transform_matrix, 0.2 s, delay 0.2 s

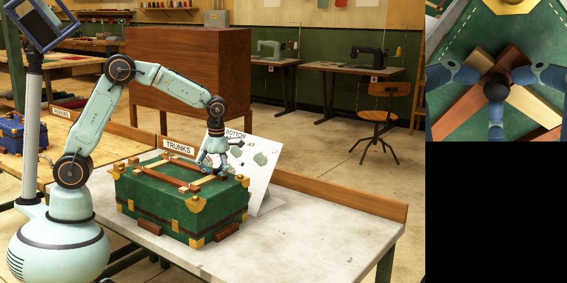R 356 -304 185, -1 0 -100, -98 -21 1, 38, tips 0 -28 132, 23 13 132, -23 13 132. Base. Camera -726 -1255 774, 71 63 -31, 66 -75 -1
matrix: 0.207 -0.978 -0.006 0.356 -0.978 -0.207 0.001 -0.304 -0.002 0.005 -1.000 0.185; gripper: 0.038; thumb: 0.000 -0.028 0.132; index: 0.023 0.013 0.132; middle: -0.023 0.013 0.132
base: 0.000 0.000 0.000

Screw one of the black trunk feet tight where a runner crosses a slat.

matrix: 0.891 -0.454 -0.007 0.355 -0.454 -0.891 0.005 -0.305 -0.008 -0.001 -1.000 0.185; index: 0.023 0.014 0.132; middle: -0.024 0.013 0.132
